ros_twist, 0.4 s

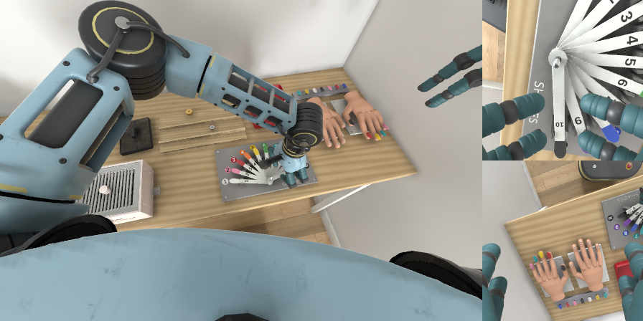R 385 -352 1163, 0 0 -100, 0 100 0, 112, tips 19 -66 131, 19 66 131, -19 66 131, -19 -66 131. L 349 -100 876, 1 -2 -100, 86 50 0, 26, tips 18 21 109, 19 -21 109, -19 -21 109, -19 21 109. Base. Head 6 63. Camera 116 4 1377, 45 5 -89, 11 -99 0

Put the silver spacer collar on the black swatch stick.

right_twist: {linear: {x: 0.000, y: 0.000, z: 0.000}, angular: {x: 0.00, y: 0.00, z: 0.00}}
right_gripper: {position: 0.112}
right_thumb: {thumb_x: 0.000, thumb_y: 0.000, thumb_z: 0.000}
right_index: {index_x: 0.000, index_y: 0.000, index_z: 0.000}
right_middle: {middle_x: 0.000, middle_y: 0.000, middle_z: 0.000}
right_ring: {ring_x: 0.000, ring_y: 0.000, ring_z: 0.000}
left_twist: {linear: {x: 0.108, y: 0.179, z: 0.021}, angular: {x: -0.30, y: -0.06, z: -1.29}}
left_gripper: {position: 0.026}
left_thumb: {thumb_x: 0.000, thumb_y: 0.000, thumb_z: 0.000}
left_index: {index_x: 0.000, index_y: 0.000, index_z: 0.000}
left_middle: {middle_x: 0.000, middle_y: 0.000, middle_z: 0.000}
left_ring: {ring_x: 0.000, ring_y: 0.000, ring_z: 0.000}
cmd_vel: {linear: {x: 0.000, y: 0.000}, angular: {z: 0.000}}
head: {pan: 0.00, tilt: 0.00}
